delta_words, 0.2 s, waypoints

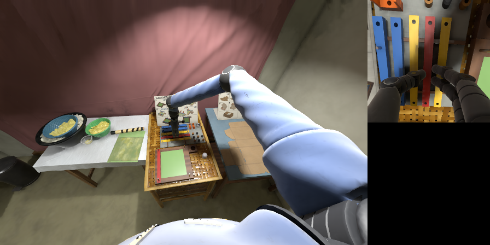R -77 873 706, 0 100 0, 14 0 -99, 12, tips 0 -18 176, 15 17 178, -15 16 178. Base. Camera 936, 0 72 70, 100 0 0

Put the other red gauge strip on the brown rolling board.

R down 16 tipaway 0 open 1t500500500i500499500m500500500 B500500500
